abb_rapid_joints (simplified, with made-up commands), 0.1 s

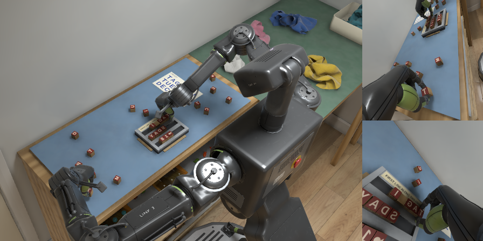R joints 100 16 -119 105 -124 77 -84, 482 -62 53, -4 -24 -97, 100 -1 -4, 10, tips 15 29 124, 15 63 125, 7 45 63, -10 43 56, -22 41 51. L joints 103 87 -120 105 116 -46 -52, 399 379 60, 0 0 -100, -60 80 0, 6, tips 15 -32 124, 16 -62 125, 6 -44 67, -10 -40 59, -21 -40 53. Torso joints 386. Base. Camera -298 727 1203, 46 -51 -73, -70 -71 6
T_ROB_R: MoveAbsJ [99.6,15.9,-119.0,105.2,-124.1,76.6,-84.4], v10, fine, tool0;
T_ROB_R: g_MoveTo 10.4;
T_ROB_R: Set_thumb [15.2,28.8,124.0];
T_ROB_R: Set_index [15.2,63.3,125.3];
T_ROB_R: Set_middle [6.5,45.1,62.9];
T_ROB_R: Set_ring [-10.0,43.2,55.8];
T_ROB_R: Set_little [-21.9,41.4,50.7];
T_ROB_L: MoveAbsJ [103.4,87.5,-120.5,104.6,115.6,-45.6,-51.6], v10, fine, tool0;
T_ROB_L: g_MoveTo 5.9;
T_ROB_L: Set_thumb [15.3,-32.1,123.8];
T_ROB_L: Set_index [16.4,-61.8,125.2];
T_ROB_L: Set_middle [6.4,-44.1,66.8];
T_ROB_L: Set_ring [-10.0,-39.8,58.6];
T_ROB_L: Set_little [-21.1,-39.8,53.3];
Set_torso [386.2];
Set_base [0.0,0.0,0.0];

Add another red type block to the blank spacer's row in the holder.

T_ROB_R: MoveAbsJ [100.4,16.1,-118.5,105.4,-123.2,76.9,-85.0], v40, fine, tool0;
T_ROB_R: g_MoveTo 15.4;
T_ROB_R: Set_thumb [15.3,25.4,124.0];
T_ROB_R: Set_index [15.3,67.3,125.3];
T_ROB_R: Set_middle [6.5,45.1,63.9];
T_ROB_R: Set_ring [-10.1,42.8,56.7];
T_ROB_R: Set_little [-21.5,41.4,50.7];
T_ROB_L: MoveAbsJ [104.5,85.6,-118.5,112.3,103.4,-42.5,-29.8], v400, fine, tool0;
T_ROB_L: g_MoveTo 0.0;
T_ROB_L: Set_thumb [16.2,-44.2,120.2];
T_ROB_L: Set_index [18.0,-49.1,121.2];
T_ROB_L: Set_middle [6.4,-44.1,64.1];
T_ROB_L: Set_ring [-9.9,-40.4,57.5];
T_ROB_L: Set_little [-20.9,-40.3,51.6];
